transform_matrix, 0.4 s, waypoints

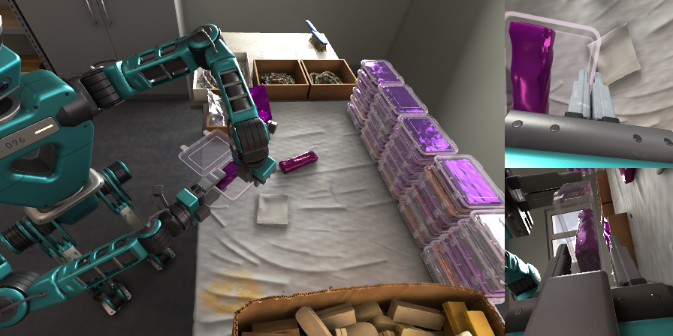R 417 280 135, 0 100 0, 0 0 -100, 53. L 488 346 143, -6 24 -97, 100 0 -6, 6. Camera 729 -4 698, -38 52 -77, 77 64 5
right matrix: 1.000 -0.003 -0.003 0.417 0.003 -0.003 1.000 0.280 -0.003 -1.000 -0.003 0.135; gripper: 0.053
left matrix: 0.018 0.998 -0.058 0.488 0.970 -0.004 0.245 0.346 0.244 -0.061 -0.968 0.143; gripper: 0.006

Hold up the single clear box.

right matrix: 1.000 -0.003 0.006 0.416 -0.006 -0.003 1.000 0.287 -0.003 -1.000 -0.003 0.134
left matrix: 0.019 0.998 -0.060 0.488 0.970 -0.004 0.244 0.346 0.244 -0.063 -0.968 0.144; gripper: 0.004
